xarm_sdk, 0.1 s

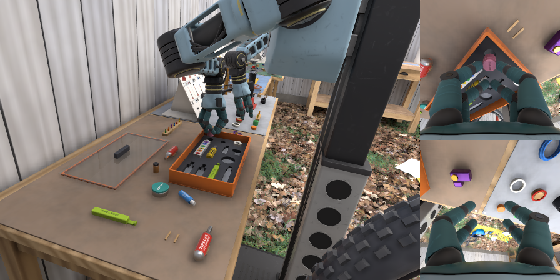R 221 -311 85, -28 -13 -95, 43 -90 -1, 48, tips 19 -32 131, 19 32 131, -19 32 131, -19 -32 131. L 292 -119 63, -12 11 -99, -69 -72 1, 19, tips 18 16 131, 19 -18 131, -19 -8 129, -19 8 129. Base. Camera 36 707 422, 28 -86 -42, -94 -34 8
right.set_servo_cartesian([221.1, -311.4, 85.3, -179.6, 17.7, 25.6])
right.set_gripper_position(362)
right.move_thumb(18.6, -31.8, 131.1)
right.move_index(18.6, 32.0, 131.2)
right.move_middle(-18.6, 32.1, 131.1)
right.move_ring(-18.6, -32.1, 130.9)
left.set_servo_cartesian([291.7, -118.9, 62.6, 179.6, 9.2, -43.9])
left.set_gripper_position(141)
left.move_thumb(18.4, 16.3, 131.2)
left.move_index(18.6, -18.4, 131.3)
left.move_middle(-18.6, -8.0, 129.0)
left.move_ring(-18.6, 8.0, 129.0)
base.move(0.0, 0.0, 0.0)

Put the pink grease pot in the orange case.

right.set_servo_cartesian([221.6, -311.1, 85.6, -179.9, 17.8, 25.6])
right.set_gripper_position(366)
right.move_index(18.6, 32.6, 131.0)
right.move_middle(-18.6, 31.4, 131.2)
right.move_ring(-18.6, -31.5, 131.3)
left.set_servo_cartesian([291.2, -120.3, 61.0, 179.9, 9.0, -44.0])
left.set_gripper_position(31)
left.move_thumb(18.4, 11.1, 129.9)
left.move_index(18.6, -9.9, 129.2)
left.move_ring(-18.6, 7.9, 129.0)
base.move(-0.1, 0.1, 0.0)
